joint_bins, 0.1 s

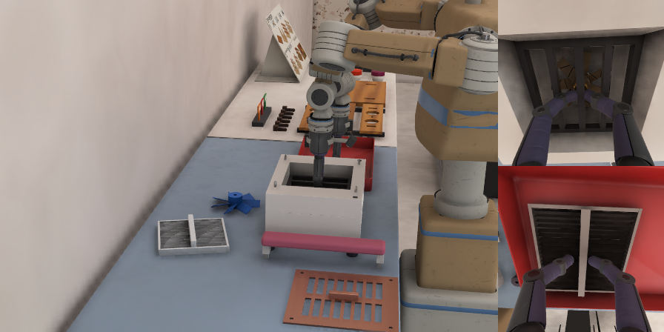R joints 91 44 -124 112 -58 -12 -115, 317 -311 818, 0 0 -100, 0 -100 0, 22, tips 0 -20 146, 0 19 146. L joints 95 -15 -115 78 -65 9 93, 345 -3 869, 0 0 -100, 1 100 0, 6, tips 0 12 145, 0 -11 146. Torso joints 534. Base. Camera 219 1773 1576, 16 -93 -35, -99 -17 0

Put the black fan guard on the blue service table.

129 129 128 129 127 129 129 45 128 128 128 128 128 128 131 129 130 131 126 129 129 0 128 128 128 128 128 128 128 128 128 128
